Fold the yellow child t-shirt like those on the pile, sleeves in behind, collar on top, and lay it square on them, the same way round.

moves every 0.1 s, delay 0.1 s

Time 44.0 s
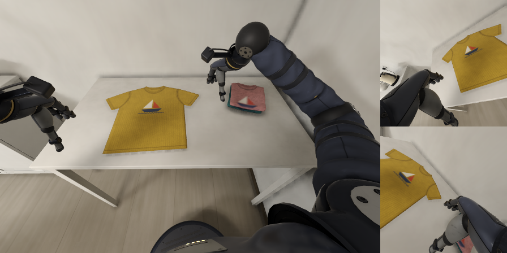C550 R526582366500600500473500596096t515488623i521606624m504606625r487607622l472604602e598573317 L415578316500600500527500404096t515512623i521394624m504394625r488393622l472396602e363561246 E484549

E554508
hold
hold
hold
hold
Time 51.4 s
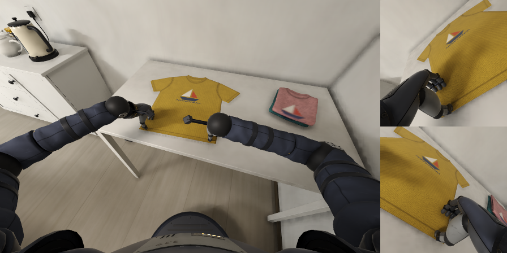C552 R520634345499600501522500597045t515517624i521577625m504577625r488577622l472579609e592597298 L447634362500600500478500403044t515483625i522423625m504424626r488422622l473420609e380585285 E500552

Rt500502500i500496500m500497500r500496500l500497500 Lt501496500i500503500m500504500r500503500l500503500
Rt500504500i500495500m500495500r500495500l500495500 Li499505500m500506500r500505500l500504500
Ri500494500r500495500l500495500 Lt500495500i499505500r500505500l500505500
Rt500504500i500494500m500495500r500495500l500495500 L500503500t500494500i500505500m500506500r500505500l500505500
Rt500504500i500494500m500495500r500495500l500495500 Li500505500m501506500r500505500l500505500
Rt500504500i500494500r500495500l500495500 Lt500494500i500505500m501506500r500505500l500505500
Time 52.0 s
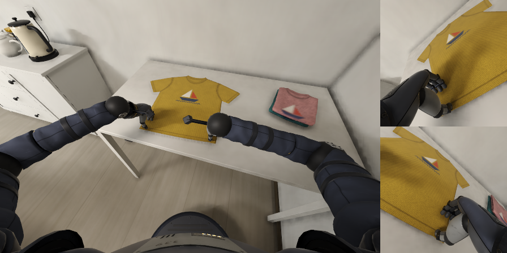C552 R520634345499600501522500597037t515519624i521572626m504572625r488571622l472573609e592597298 L447634362500600500478500403036t515480625i521428625m503430626r488428622l472426609e380585285 E500552

Rt500505500i500494500m500495500r500495500l500495500 L500504500t500494500i500505500m500506500r500505500l500505500
R501503500t500505500i500494500m500495500r500495500l500495500 Lt501493500i500506500m500506500r500505500l500505500
Rt500505500i500493499m500495500r500495500l500495500 Lt501493500i500506500m500506500r500505500l500505500
R501504500t500505500i500493499m500495500r500495500l500495500 Lt501493500i500506500m500506500r500505500l500505500
Rt500506500i500494500m500495500r500494500l500495500 Lt500492500i500506500m500506500r500505500l500505500
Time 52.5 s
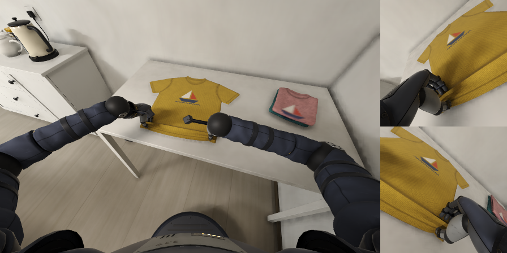C552 R520634345499600501522500597024t515524625i521563626m504564625r488563622l472565609e593597298 L447634362500600500478500403020t515473625i521437626m504439626r488436622l472434609e380585285 E500552

Rt500506500i500495500m500495500r500494500l500495500 Lt500492499i500506499m500506499r500505500l500505500
R500504501t500507500i500495500m500495500r500494500l500495500 L500504501t500492499i500506499m500506499r500505500l500506500
Rt500507500i500494500m500495500r500494500l500495500 Lt501492499i500506500m500506500r500505500l500506500
Rt500507500i500494500m500495500r500494500l500495500 Lt501498499m500505500r500505500l500506500
Rt500508499i500493499m500495500r500494500l501494500 Li500507499m500506499r500506500l501506500
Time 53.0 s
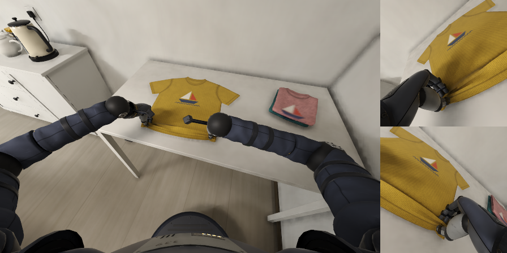C552 R520634345499600500522500597011t515530625i521556626m504556625r488553622l472557609e592597298 L447634362500600500478500403004t515465625i521444626m504447626r488444622l472443609e380585285 E500552

R501504501t500509499i500492498m500495500l501494500 Li500508498m500506499r500506500l501506500
R501503500t500504499m500495500 L500503499t500497499i500505499m500502499r500505500
Rm500494499 L499503499t501482494i499508496m501504497
Rt502518494i499491496m500496497 Lt504467486i498516492m501508495
Rt504533486i498484492m501493495 Lt506457477i497522488m501512493
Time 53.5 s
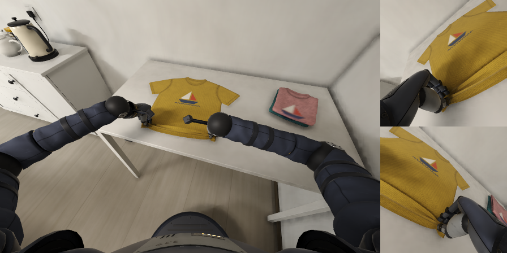C552 R520634345499600500522500597002t514533625i522550626m504550626r488547622l473549609e593597297 L447634361500600500478500403002t515466625i522449626m504450626r488452622l473451609e380585285 E500552

Rt507545476i497477488m501489493 L500502500
hold
R501504501 Li498524488
Ri498475487 L500503500m500513493
Lt505461478
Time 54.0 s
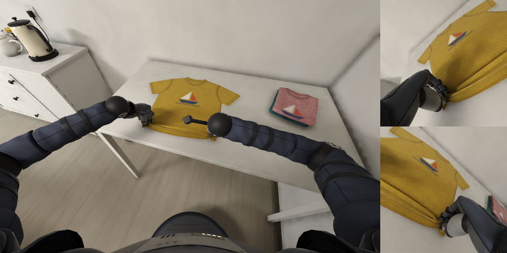C552 R520634345499600500522500597000t514538625i521551626m502550625r488547622l473549609e593597298 L447634362500600500478500403000t516462624i521447626m505450625r488453622l473451609e380585285 E500552

Li497525488
hold
Lm501513493
L500504500t505461478i497525487
Lt505460478
hold
